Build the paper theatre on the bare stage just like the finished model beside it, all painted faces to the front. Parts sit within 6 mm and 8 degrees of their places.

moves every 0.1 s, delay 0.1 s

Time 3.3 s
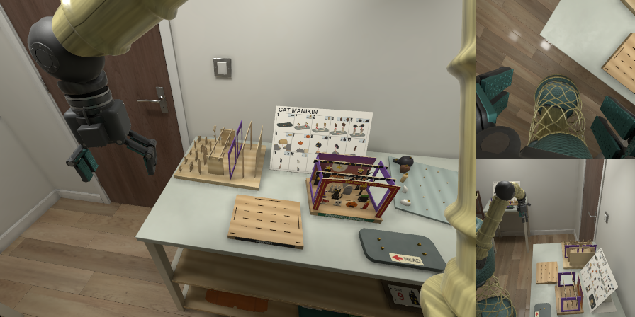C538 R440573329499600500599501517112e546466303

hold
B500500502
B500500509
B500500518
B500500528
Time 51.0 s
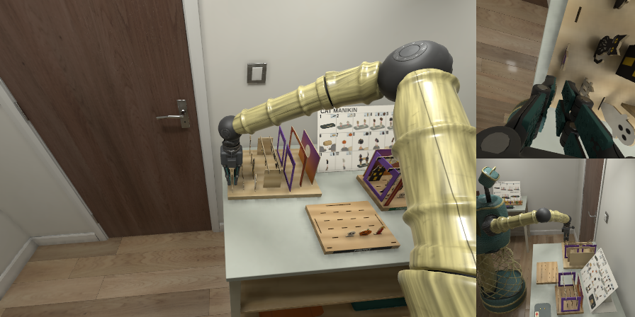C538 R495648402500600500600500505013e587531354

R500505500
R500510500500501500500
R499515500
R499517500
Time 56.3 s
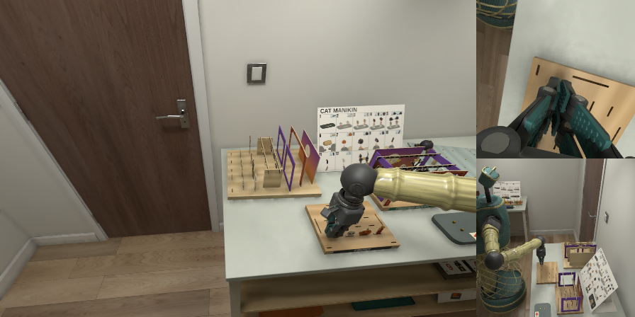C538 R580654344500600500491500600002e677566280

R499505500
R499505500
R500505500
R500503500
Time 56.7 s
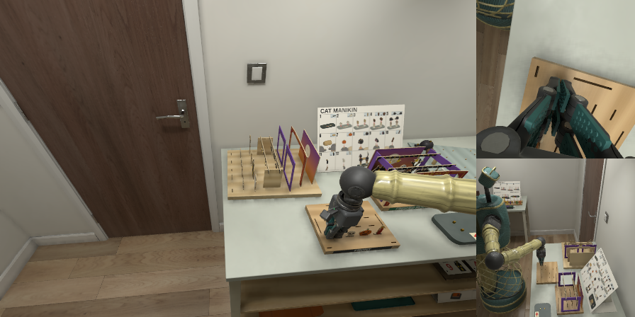C538 R580656344500600500491500600002e677566281

hold
hold
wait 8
R499500500500500500510
R499500500500500500507
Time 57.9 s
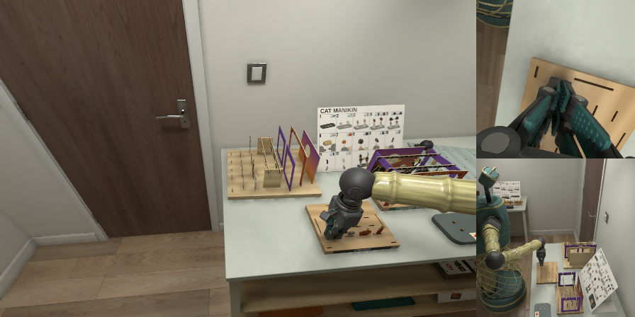C538 R580656344500600500491500600006e677566282

hold
hold
R500497500
R500490500
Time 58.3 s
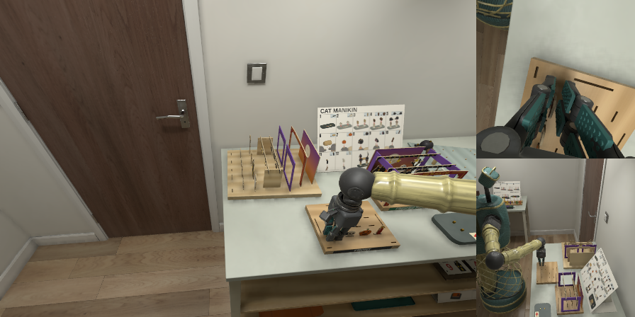C538 R580656344500600500491500600013e677566281

R499480500
R498469500
R496463503
R487466516500503500500
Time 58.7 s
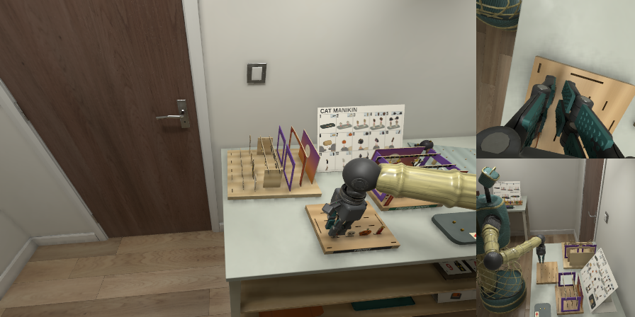C538 R579644345500600501491499600013e677565279

R478474529499508499500
R471481538499513499500e470451548
R468484541500517500500e466457547
R467484542501520501500e463461545
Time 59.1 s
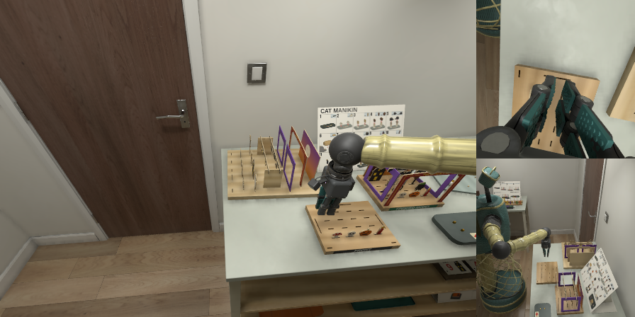C538 R568635359501600500509500600013e665545298

R467484543501522500500e463467542
R466485544500523500500
R467485543501523501500
R467485543501523501500
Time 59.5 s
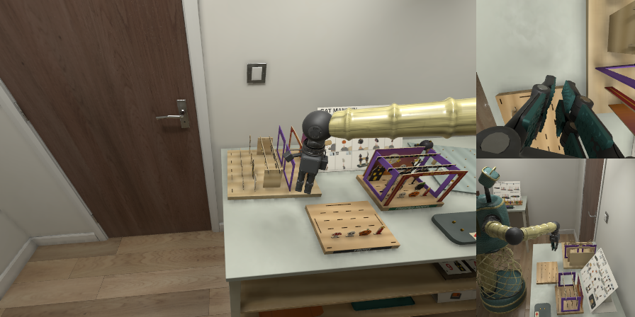C538 R554629378501600499541500591013e648532315

R468486543501523500500e460482532
R467490544501523500500e459487532
R466495544501524500500e458490531
R466498544501524500500e456493531
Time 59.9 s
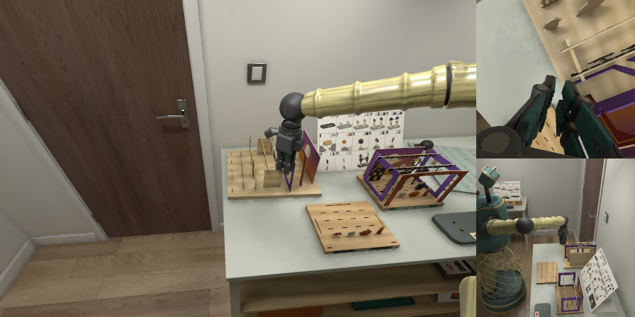C538 R540624397501600499570500572013e629525329

R467500544501524500500e456496530
R467500545501524501500e455498528
R467501545501523501500e454500526
R467501545501524500500e453503525
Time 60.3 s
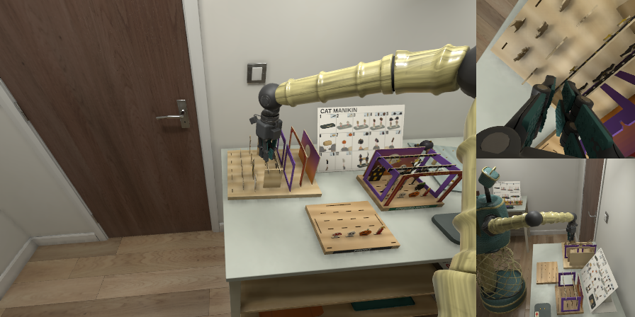C538 R526624416500600499590501544013e609524342

R466500545502524500500e452505524
R466501545502522500500e452508523
R468503544501519500500e452513522
R472512539501514500500e457518520
